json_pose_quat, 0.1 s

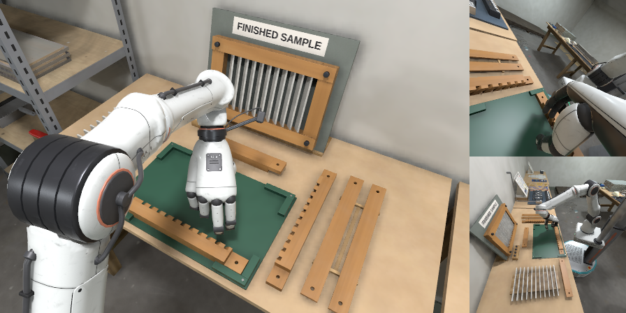R 468 237 73, -1 1 -100, -53 -85 -1, 51, tips 21 30 176, 34 102 178, 9 102 177, -14 57 94, -31 55 85. Base. Camera 230 -158 736, 40 58 -71, 82 -57 0
{"arm": {"position": [0.468, 0.237, 0.073], "rotation": [0.005, -0.961, 0.277, 0.007], "gripper": 0.051, "thumb": [0.021, 0.030, 0.176], "index": [0.034, 0.102, 0.178], "middle": [0.009, 0.102, 0.177], "ring": [-0.014, 0.057, 0.094], "little": [-0.031, 0.055, 0.085]}, "base": [0.000, 0.000, 0.000]}

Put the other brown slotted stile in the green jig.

{"arm": {"position": [0.512, 0.212, 0.072], "rotation": [0.002, -0.986, 0.165, 0.000], "gripper": 0.050, "middle": [0.009, 0.101, 0.177], "ring": [-0.014, 0.057, 0.093], "little": [-0.030, 0.055, 0.085]}}
